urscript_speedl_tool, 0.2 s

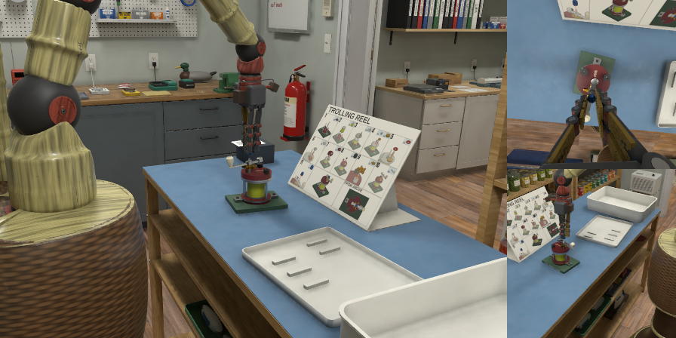R -6 366 1385, 0 100 0, 56 0 -83, 16. Camera 553, 1 30 95, 100 -2 0

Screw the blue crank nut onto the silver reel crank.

speedl(in_tool([-0.001, -0.002, 0.009, 0.00, 0.00, 0.00]), a=5)
rq_move(237)
